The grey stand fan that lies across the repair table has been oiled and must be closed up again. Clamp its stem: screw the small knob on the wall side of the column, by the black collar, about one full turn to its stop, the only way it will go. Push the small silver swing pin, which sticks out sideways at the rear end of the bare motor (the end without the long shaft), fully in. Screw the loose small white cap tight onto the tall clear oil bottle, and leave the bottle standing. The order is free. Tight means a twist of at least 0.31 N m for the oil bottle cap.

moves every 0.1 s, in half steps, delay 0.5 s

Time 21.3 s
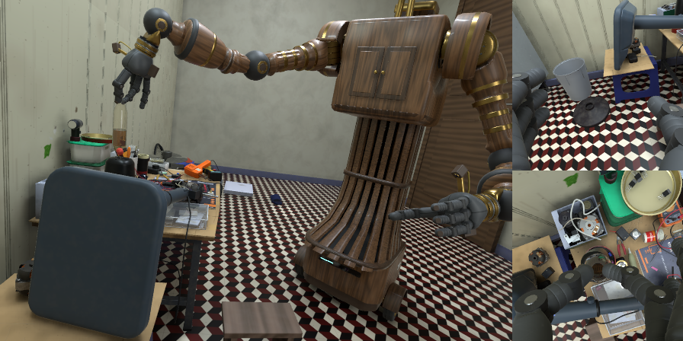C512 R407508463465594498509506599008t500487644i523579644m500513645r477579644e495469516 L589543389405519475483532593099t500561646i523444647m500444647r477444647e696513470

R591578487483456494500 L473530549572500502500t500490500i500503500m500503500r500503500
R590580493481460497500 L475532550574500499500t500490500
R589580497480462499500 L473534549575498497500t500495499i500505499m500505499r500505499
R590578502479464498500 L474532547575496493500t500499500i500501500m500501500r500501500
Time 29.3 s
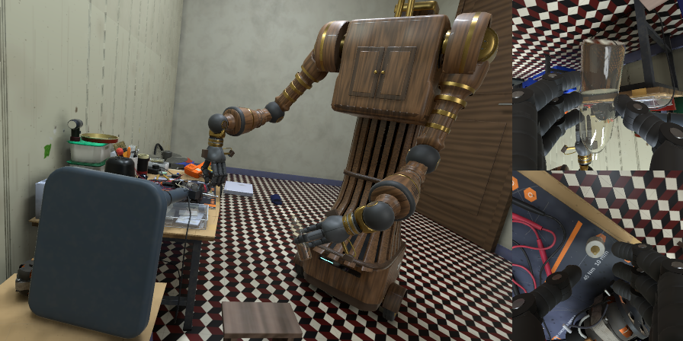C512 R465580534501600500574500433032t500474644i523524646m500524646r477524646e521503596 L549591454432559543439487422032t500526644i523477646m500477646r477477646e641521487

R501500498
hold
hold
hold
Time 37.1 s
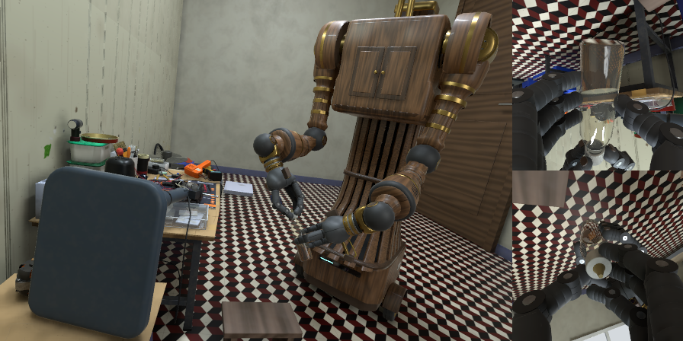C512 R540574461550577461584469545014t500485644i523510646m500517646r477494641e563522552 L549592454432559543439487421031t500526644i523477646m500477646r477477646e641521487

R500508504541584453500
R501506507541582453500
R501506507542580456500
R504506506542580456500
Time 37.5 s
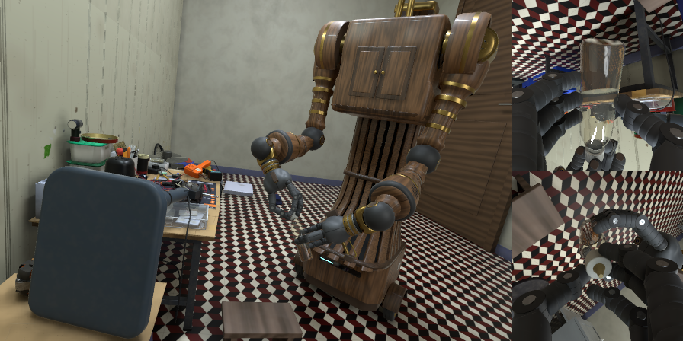C512 R538575461549573453576438482014t500485644i523510646m500517646r477494641e562523557 L549592454432559543439487421031t500526644i523477646m500477646r477478646e641521487

R504506504544578457500
R504504504544576457500
R506504505544576457500
R507504504545576455500
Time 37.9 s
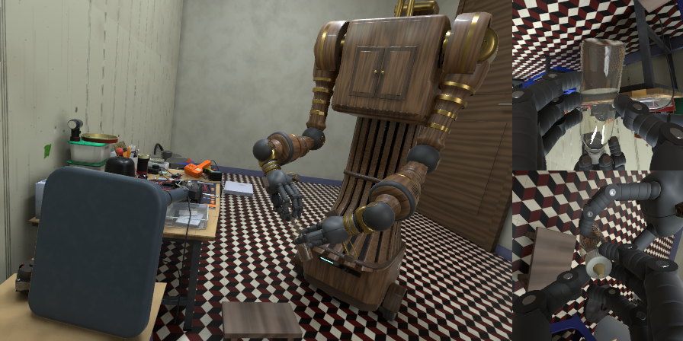C512 R537577463543573447524434428014t500485644i523510646m500517646r477494641e565523561 L549592454432559543439487422031t500526644i523477646m500477646r477477646e641521487

R507502504544576452500
R507502504544576452500
R508502502544578452500
R508500502542578452500
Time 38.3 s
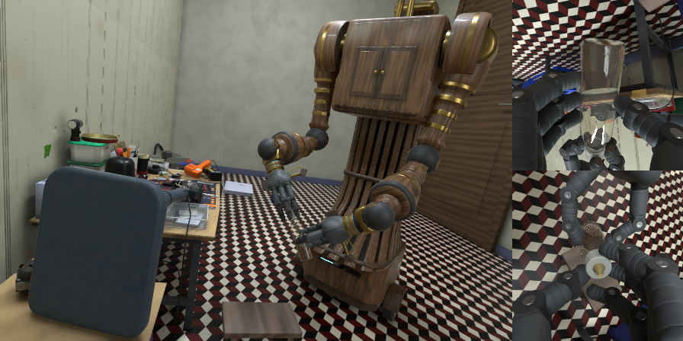C512 R538577464537577448459464416014t500485644i523510646m500516646r477494641e569523561 L549592454432559543439487422031t500526644i523477646m500477646r477478646e641521487

R509500500542578452500
R509500500542580452500
R509500500540578455500
R510498498536570460500
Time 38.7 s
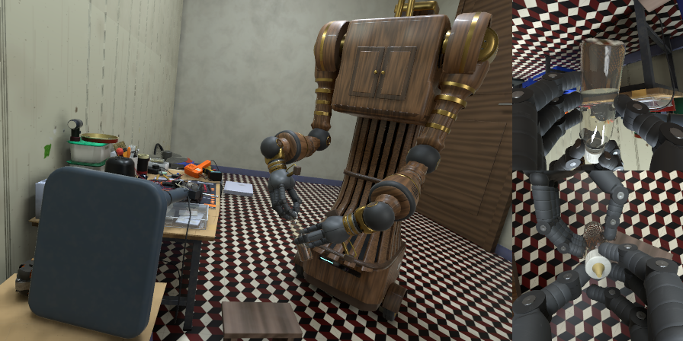C512 R539577465537580453414510450014t500485644i523510646m500516646r477494641e570523560 L549592454432559543439487422031t500526644i523477646m500477646r477478646e641521487

R508498497531564464500
R506500496530560466500
R506500496530560466500
R504498496530560466500
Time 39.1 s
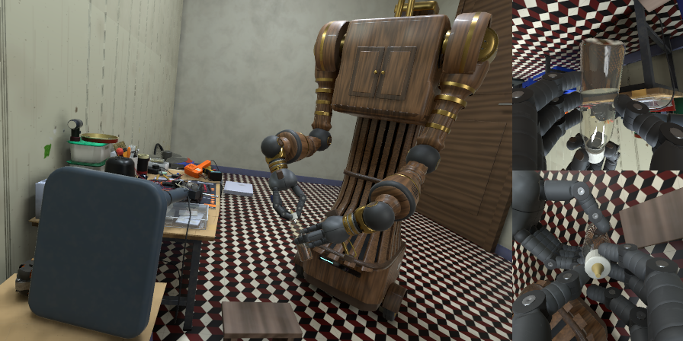C512 R540577465539580455414549513014t500484644i523510646m500516646r477494641e571523559 L549592454432559543439487422031t500526644i523477646m500477646r477478646e641521487

R504498496530560466500
R503500495530560466500
R503500495527552469500i500483492m500479491
R504500497516530481500
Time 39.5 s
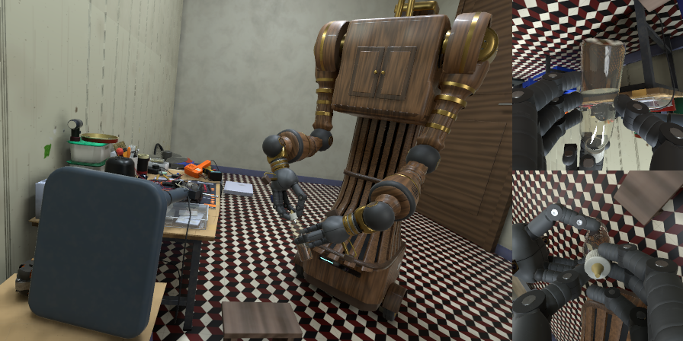C512 R541576464539581455447559560014t500484644i523510646m500516646r477494641e572522558 L549592454432559543439487422031t500526644i523478646m500478646r477478646e641521487

hold
hold
Rt500521491i500488495m500479491
Rt500513496i500496499m500484494r500509504
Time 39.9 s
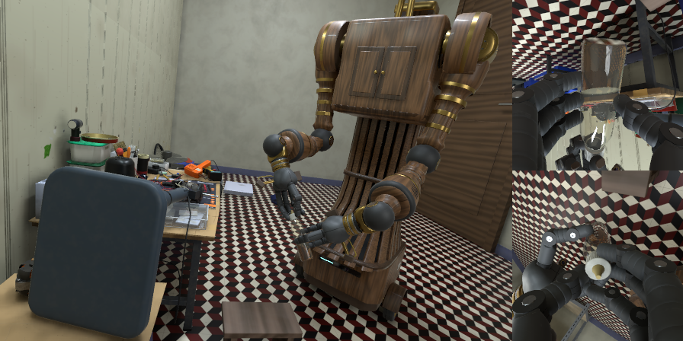C512 R541576463539581456493551586015t500484644i523507645m500517646r477494641e571522557 L549592454432559544439487422030t500526644i523478645m500478645r477479645e641521486

Rt500496504i500522507m500504503r500529511
Rt500465507i500562503m500533506r500579506
Rt500449503i500583492m500546503r500595488
R500500500501502498500t500448497i500568483m500543499r500572482
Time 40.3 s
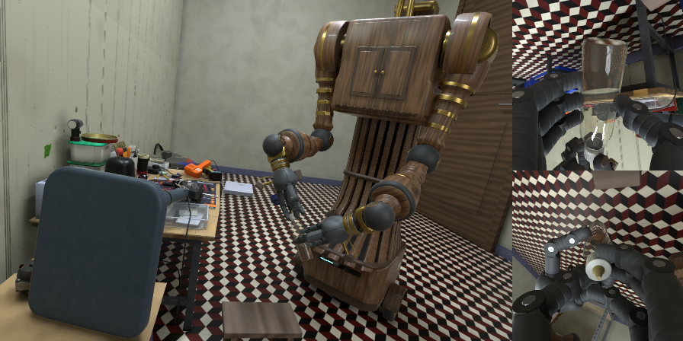C512 R542575463539581456502547588015t500484644i523507645m500517646r477494641e571522556 L549591454432559544438487422030t500526644i523479645m500479645r477479645e641521486

R500498500t500464494m500530495r500536482
Rt500481494i500517489m500517495r500513491 L502500501500500500500
Rt500492497i500512490m500509497r500510492
Rt500497498m500502499
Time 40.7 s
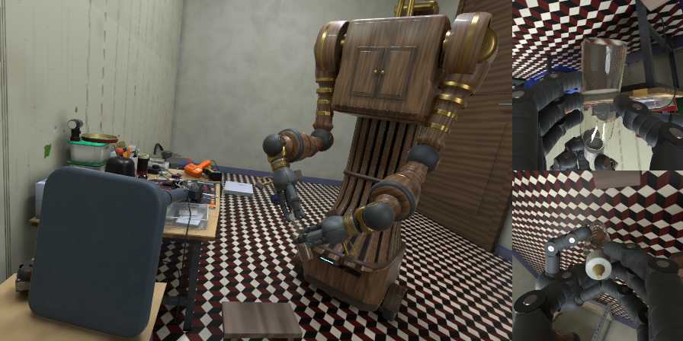C512 R542576463540581456503547588046t500470650i523543653m500534652r477542654e572522556 L549591454432559544439487422030t500525644i523478645m500478645r477478645e641521487

R499500502486490511500t500507499m500491500
R498500504468474524500t500510499i500503498m500489500
R497500505458468531500t500511499m500490499 L500498500
R496500503457468532500t500508499m500490499
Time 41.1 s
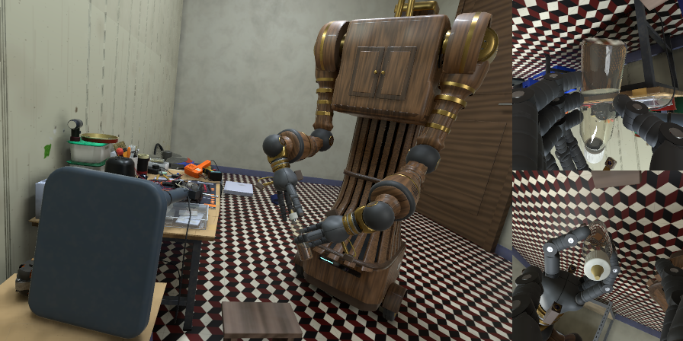C512 R542576463540581456503546588126t500428647i523596635m500572647r477596634e571522556 L549591454432559543439487422030t500525644i523478645m500478645r477478645e641521487

R496502503460468531500t500507500m500489500
R497502505460468531500t500506500m500488500
R497500505463472535500t500506500m500488500
R498500504463478542500t500507500m500489500
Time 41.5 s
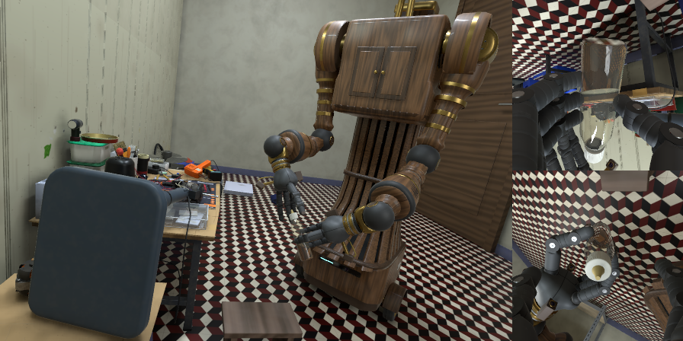C512 R542576463536578449486559580112t500434646i523603628m500564647r477602629e573522562 L549591454432559543439487422030t500525644i523478645m500478645r477478645e641521487

R498500504466480546500t500508500m500488500
R498502504470482543500t500508500m500488500
R496502503471482541500t500509500m500488500
R498502504472484539500t500509500m500489500
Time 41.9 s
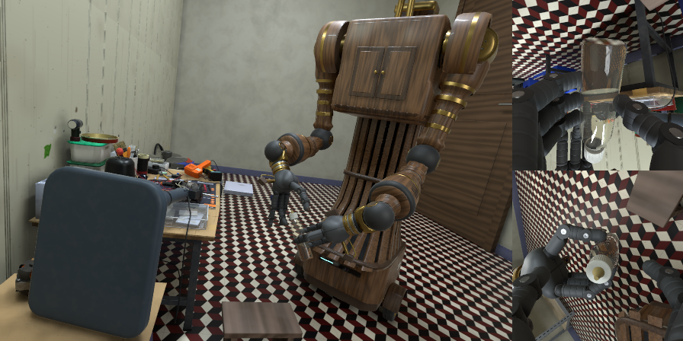C512 R541576464533568434454572552091t500442645i523603629m500551647r477602629e574522570 L549591454432559543439487422030t500525644i523478645m500478645r477478645e641521487

R498500504482490527500t500509500m500495500
R499500502493496510500t500509500m500496500
Rt500510500
R500500500500500500500t500511500
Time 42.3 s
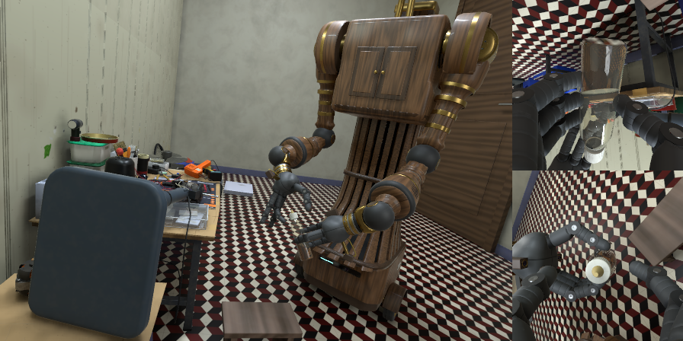C512 R540576464522560423425561526069t500450645i523603629m500537647r477602629e578520575 L549591454432559543439487422030t500525644i523478645m500478645r477478645e641521487

Rt500504499m500492498
Rt500502499m500499500
Rt500504499m500496499
R503498499t500501500m500501501
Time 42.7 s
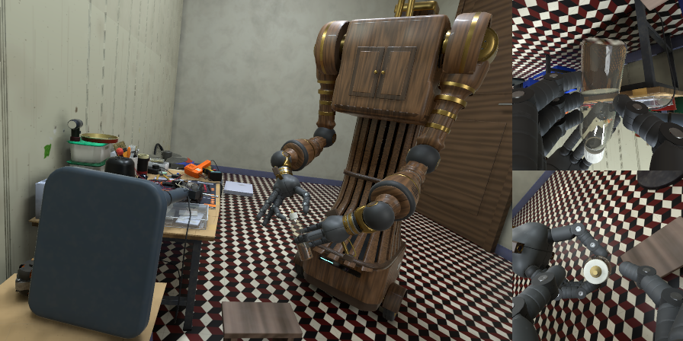C512 R539576465518554418415550514052t500459646i523603629m500529647r477602629e579520577 L549591454432559543439487422030t500525644i523478645m500478645r477478645e641521487

Rt500505500m500496500
R501498498t500505500
R501498498m500495500
Rt500505500m500496500
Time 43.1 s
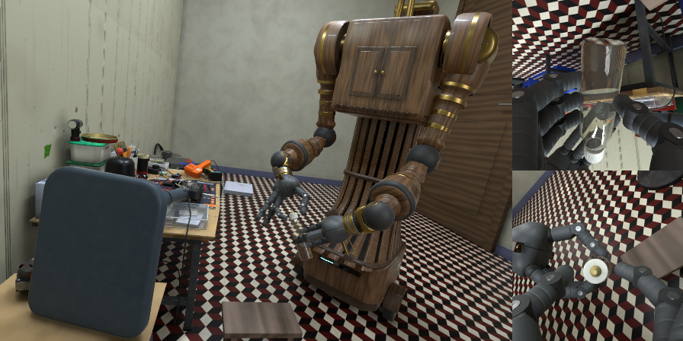C512 R539576465518554418415550514042t500466645i523603629m500525646r477602629e579520577 L549591454432559543439487422030t500525644i523478645m500478645r477478645e641521487

Rt500505500m500496500
Rt500505500m500496500
Rt500505500m500499500
Rt500505500m500501500
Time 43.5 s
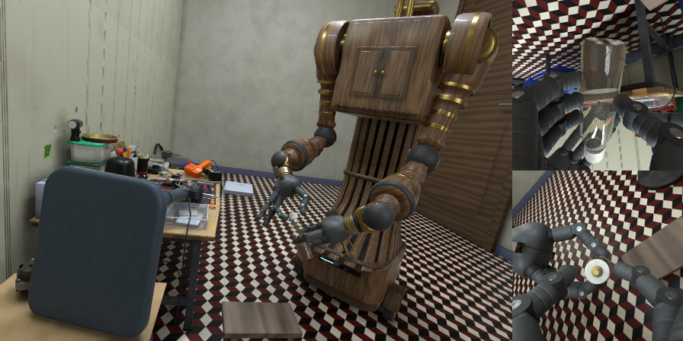C512 R540576464518554418415550514034t500470645i523603629m500522646r477602629e580520577 L549591454432559543439487422030t500525644i523478645m500478645r477478645e641521487

Rt500505500
Rt500505500
Rt500502500
Rt500510497i500498502m500483494r500498502
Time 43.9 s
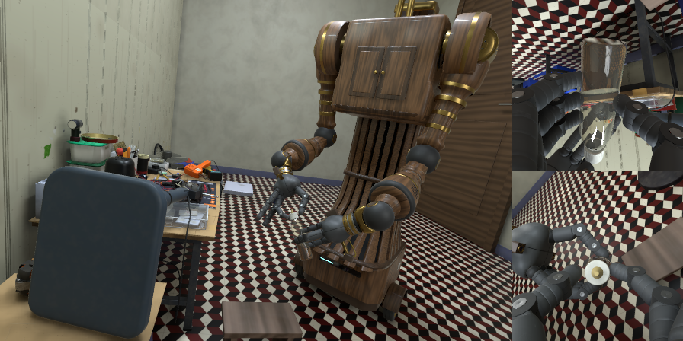C512 R540576464518554418415550514026t500475645i523603629m500519647r477602629e580520577 L549591454432559543439487422030t500525644i523478645m500478645r477478645e641521487

Rt500519491i500495504m500467484r500494505
Rt500527486i500492506m500459476 Lt500475490i500512496m500512497r500512497
Ri500493505r500494505 Lt500488497i500506499m500506499r500506499
Rt500527486i500494505m500460476r500494505 Lt500501500i500499500m500500499r500501500
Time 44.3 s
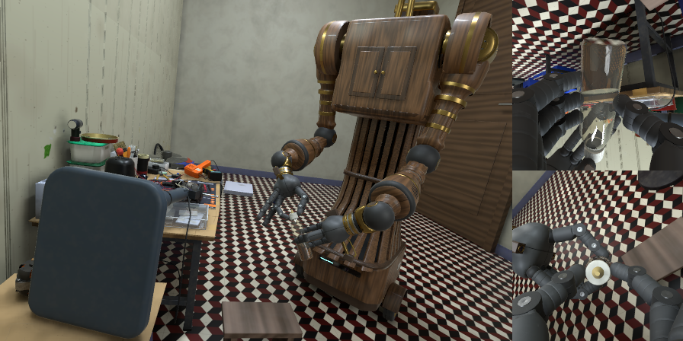C512 R540576464518554418415550514023t500480645i523603629m500521647r477602629e580520577 L549591454432559543439487422030t500525644i523478645m500478645r477478645e641521487

Ri500493504r500493505 Lt500502500i500498500m500499500r500499500
Ri500493504r500493505 Lt500503500i500497500m500498500r500498500
Rt500526487i500493504 Lt500503500i500496500m500497500r500497499
Ri500493504r500495503 Lt500510500i500490500m500489500r500489499
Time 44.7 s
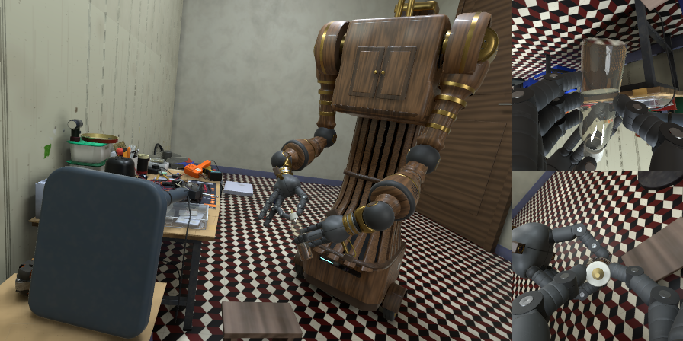C512 R540576464518554418415550514018t500482644i523596634m500517646r477597634e580520577 L549591454432559543439487422030t500525644i523478645m500478646r477478646e641521487

Lt500516500i500483500m500482500r500482500
Ri500493504 Li500485501m500485501
Ri500494503r500497501
Lt500505500
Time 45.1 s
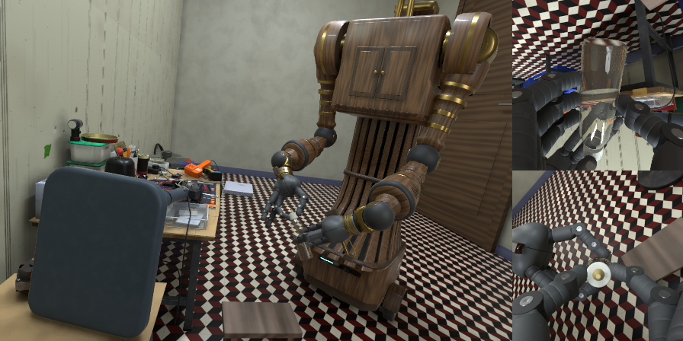C512 R540576464518554418415550514017t500483644i523588639m500517646r477590639e580520577 L549591454432559543439487422035t500528644i523475646m500476646r477475646e641521487

Rr500497502 Lm500498500
Rr500495502
hold
Rr500498501
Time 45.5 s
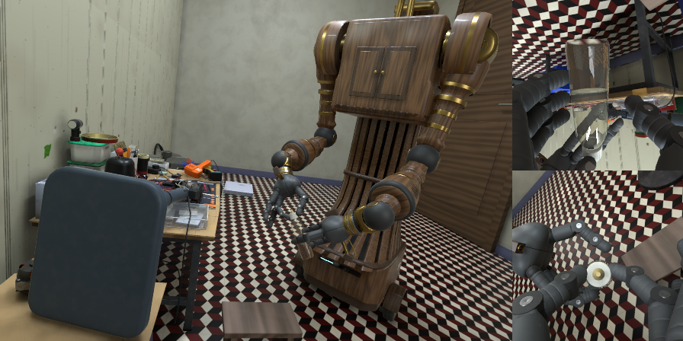C512 R540576464518554418415550514017t500482644i523581644m500517646r477586642e580520577 L549591454432559543439487422064t500541644i523460647m500460646r477459646e641521487

Rr500498501 L515486492
R500498500500498500500 L535468479
R479490496504496502500 L554450471500502500500
R449478490509492504500 L567438473500504500500
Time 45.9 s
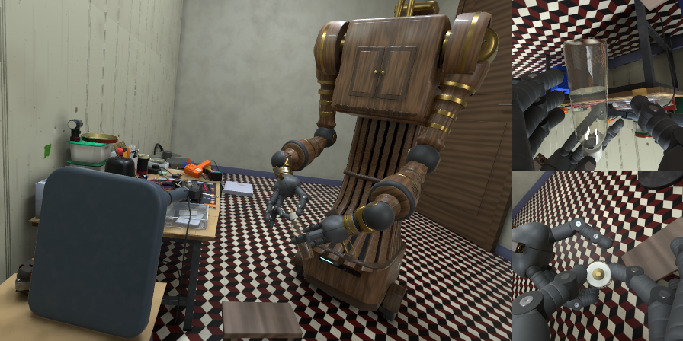C512 R540576464518554418415550514017t500482644i523578645m500517646r477581644e580520577 L549591454432559543439487422070t500544644i523458647m500457647r477457646e641521487

R419466487515490510500 L565438481498506499500
R400456486519490512500 L556444490498506499500
R390450488523494512500 L536464495
R386448491526500511500 L513486500500502500500
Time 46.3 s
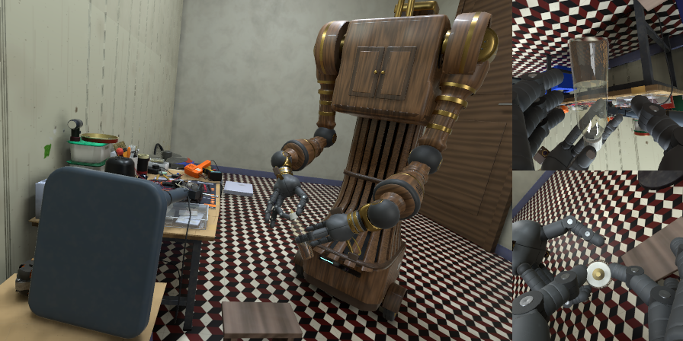C512 R539575464519555418415550514017t500482644i523578645m500517646r477578645e578520577 L554586451432559543439487422070t500544644i523458647m500457647r477457646e647522487

R385446492529508510500 L502498501
R385446492529512510500
R387444493528518507500
R388442496529524505500
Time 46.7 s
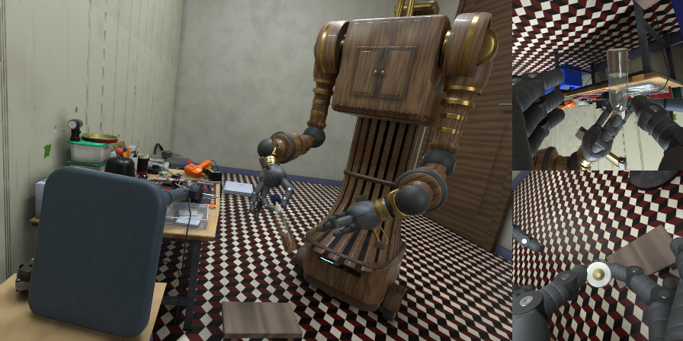C512 R521568462520565427410542513017t500482644i523578645m500517646r477578645e558522571 L567574447434560544436486424070t500544644i523458647m500457647r477457646e658523488

R389440499530530503500
R391438499528534503500
R393436500525538503500
R394436503525542503500
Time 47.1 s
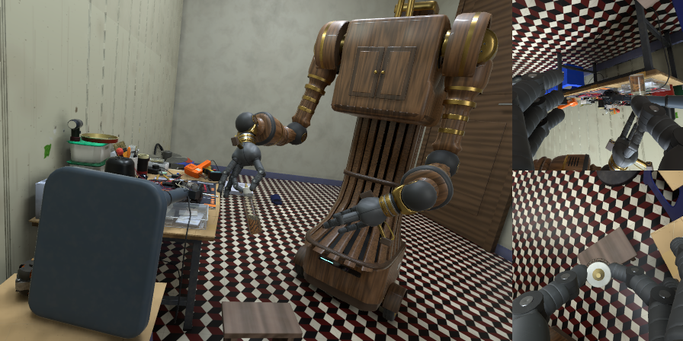C512 R495557461511580442409532527017t500482644i523578645m500517646r477578645e538519561 L568573447434560545436486424070t500544644i523458647m500457647r477457646e658523488

R394434506522546504500
R394432508520548505500
R396432511516550508500
R398432512515550510500
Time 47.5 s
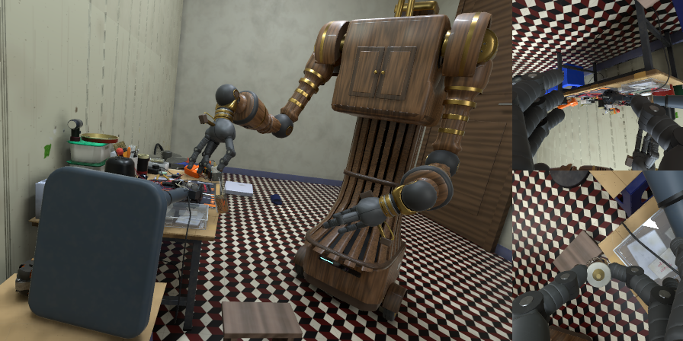C512 R470544461498591459418522553017t500482644i523578645m500517646r477578645e522511548 L568573447434560545436486425070t500544644i523458647m500457647r477457646e658523488

R399430515513552511500
R399426515509552513500
R402426518508550515500
R403424519505548518500
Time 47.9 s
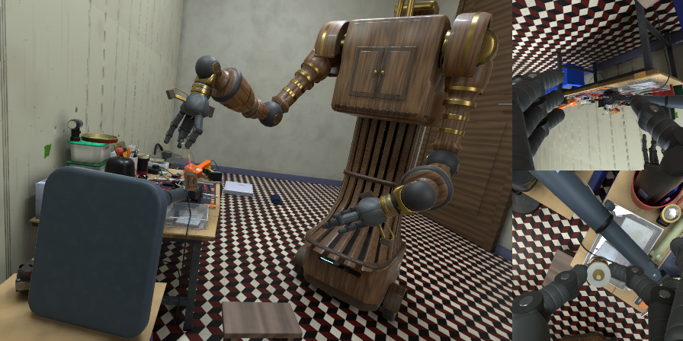C512 R446529463484596477442510581017t500482644i523578645m500517646r477578645e509499535 L568573447434560545436486425070t500544644i523458647m500457647r477457646e658523488

R409426522504546520500
R418428522504542520500
R433438518502534519500
R450448515499524515500
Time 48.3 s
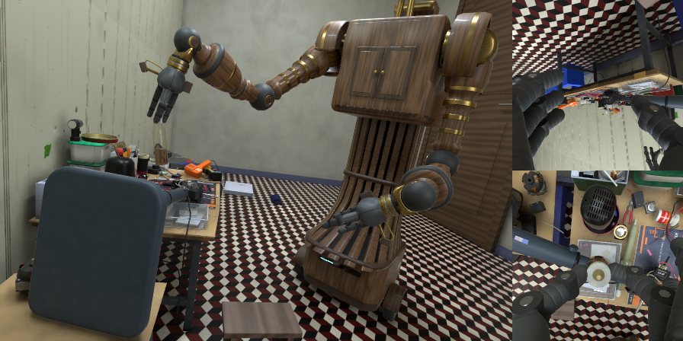C512 R424514467471596495478499597017t500482644i523578645m500517646r477578645e499483524 L568573447434560545436486425070t500544644i523458647m500457647r477457646e658523488

R462460513500518513500
R470466512501516512500
R481476506501510507500
R492488503
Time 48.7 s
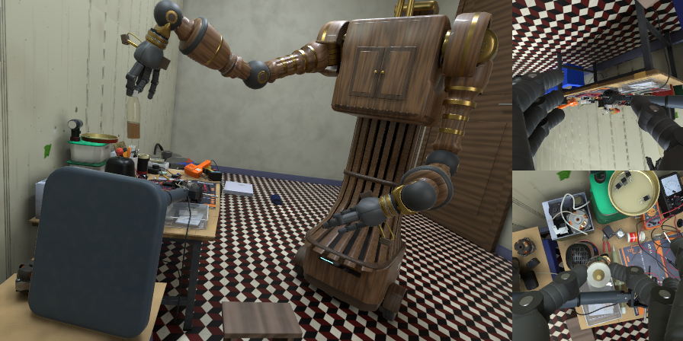C512 R404498472460591509512495599017t500482644i523578645m500517646r477578645e493466517 L568573447434560545436486425070t500544644i523458647m500457647r477457646e658523488

R499498502499500502500
R500500500
hold
hold
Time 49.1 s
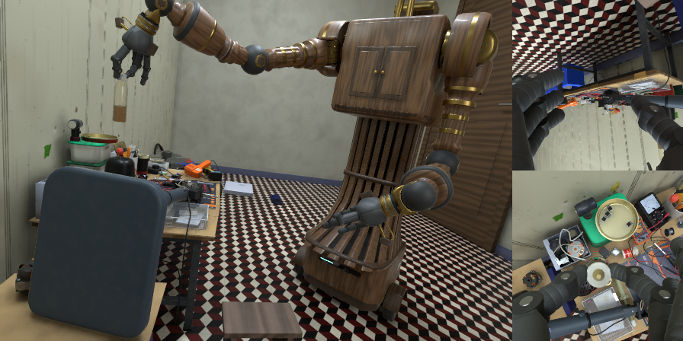C512 R396489475454587515526497596017t500483644i523578645m500517646r477578645e491458515 L568573447434560545436486425070t500544644i523458647m500457647r477457646e658523488

hold
hold
hold
hold
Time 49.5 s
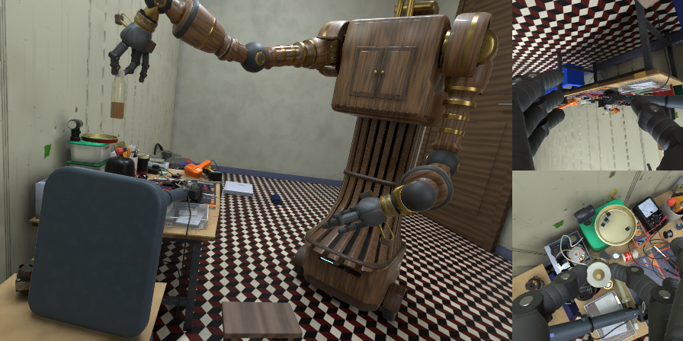C512 R396489476453587515527497596017t500483644i523578645m500517646r477578645e491459515 L568573447434560545436486425070t500544644i523458647m500457647r477457646e658523488

hold
hold
R500506500e500504500 L500506500e501506498
R500516500e500514500 L500516500e501516498
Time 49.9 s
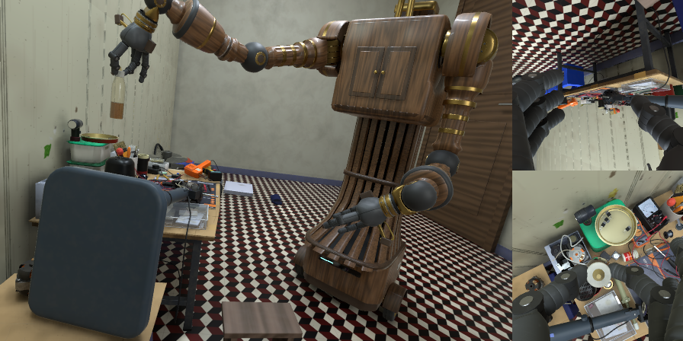C512 R396489475453587515527497596017t500483644i523578645m500517646r477578645e491459515 L568573447434560545436486425070t500544644i523458647m500457647r477457646e658523488

R500526500e500526500 L500526500e500528500
R500534500e500536500 L500534500e500536500
R502542501e500542500 L500544500e499540497
R502548501e502544501 L500548500e499540497
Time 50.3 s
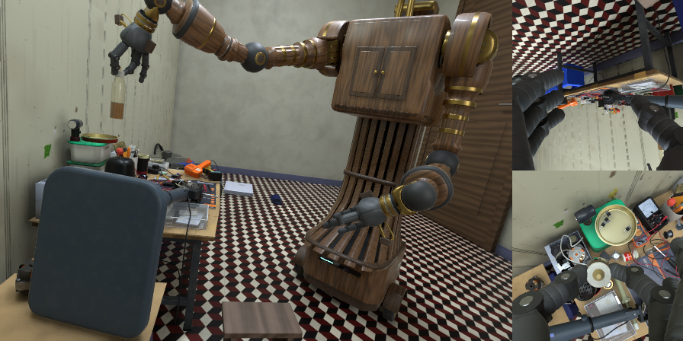C512 R396489475453587515527497596017t500483644i523578645m500517646r477578645e491459515 L568573447434560545436486425070t500544644i523458647m500457647r477457646e658523488

R500544500e500540500 L502544501e501540498
R500540500e500538500 L502542501e500540500
R502534501e500538500 L500538500e500540500
R502536501e500538500 L500536500e498540499
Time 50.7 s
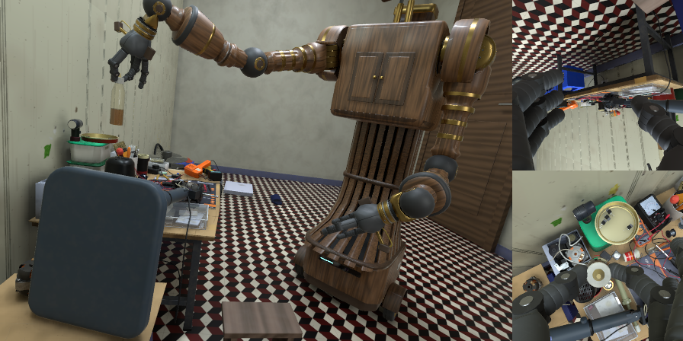C512 R396496475453587515527497596017t500483644i523578645m500517646r477578645e491467515 L568580447434560545436486425070t500544644i523458647m500457647r477457646e658530487

R500536500e500538500 L500536500e500540500
R500538500e500538500 L500538500e500540500
R500536500e500538500 L500538500e500540500
R500540500e500540500 L500540500e500540500
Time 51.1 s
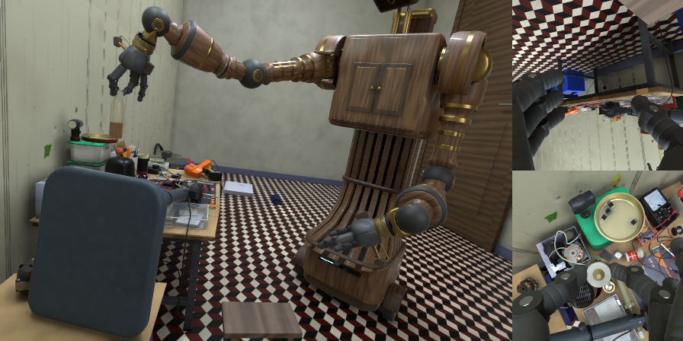C512 R396506475453587516527497596017t500483644i523578645m500517646r477578645e491476515 L568591447434560545436486425070t500544644i523458647m500457647r477457646e658539487

R500538500e500540500 L500538500e500540500
R502538501e500540500 L500538500e500540500
R502536501e500538500 L500536500e500540500
R500538500e500538500 L500538500e500540500
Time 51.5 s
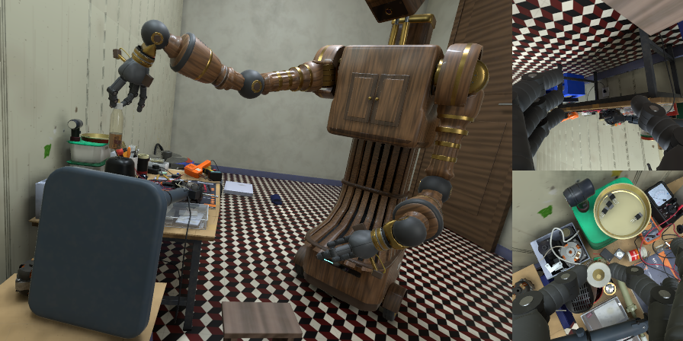C512 R396515475453587515527497596017t500483644i523578645m500517646r477578645e491484515 L568599447434560545436486425070t500544644i523458647m500457647r477457646e658548487

R500538500e500538500 L500540500e500540500
R500536500e500538500 L502538501e500540500
R502538501e500538500 L500538500e500540500
R502538501e500538500 L500538500e500540500
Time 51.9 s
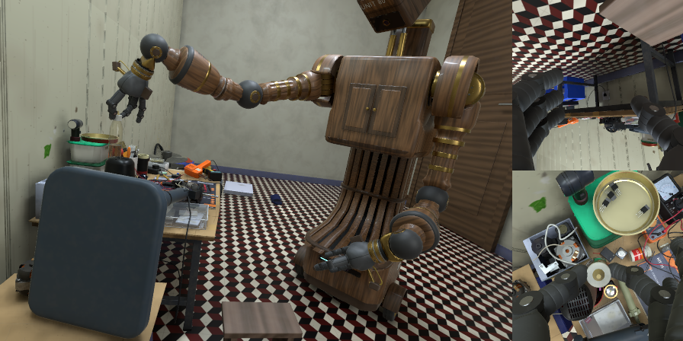C512 R396523475453587516527497596017t500483644i523578645m500517646r477578645e491493515 L568608447434560545436486425070t500544644i523458647m500457647r477457646e658557487

R500538500e500538500 L500538500e500540500
R500536500e500538500 L500538500e500540500
R500532500e500538500 L502534501e500540500
R500526500e498534499 L500526500e501540503
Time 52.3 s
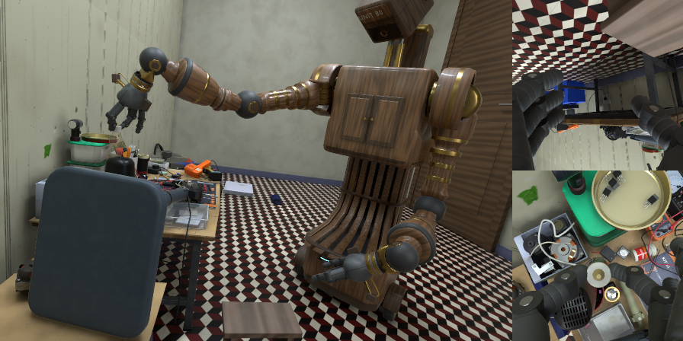C512 R396532475453587515527497596017t500483644i523578645m500517646r477578645e491502515 L568616447434560545436486425070t500544644i523458647m500457647r477457646e658565487

R500516500e498522499 L499518502e502528501
hold
L500500500
R502500501
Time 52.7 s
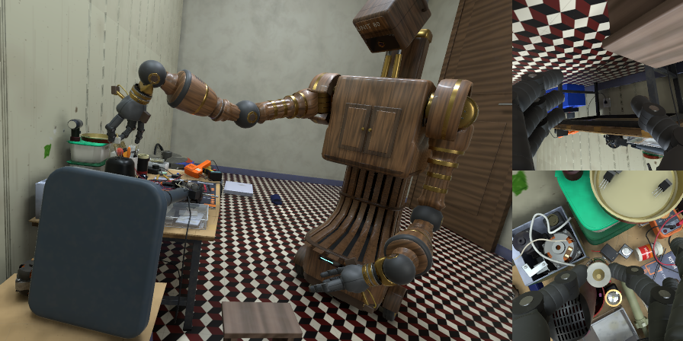C512 R396541475453587515527497596017t500483644i523578645m500517646r477578645e491510515 L568625447434560545436486425070t500544644i523458647m500457647r477457646e658574487

hold
hold
hold
R493520496
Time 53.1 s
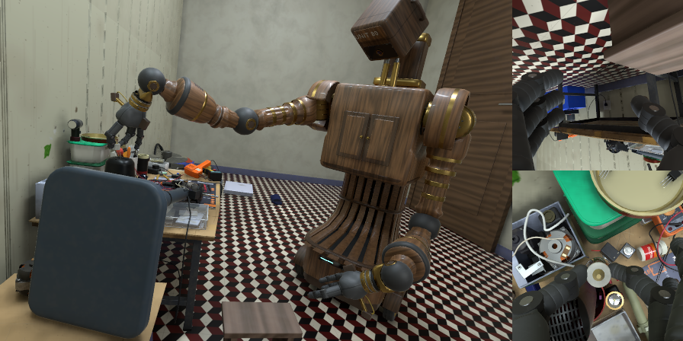C512 R396544475453587515527497596017t500483644i523578645m500517646r477578645e491513515 L568628447434560545436486425070t500544644i523458647m500457647r477457646e658578488

R486540493501500498500
R490548493
R496542496
R497538496
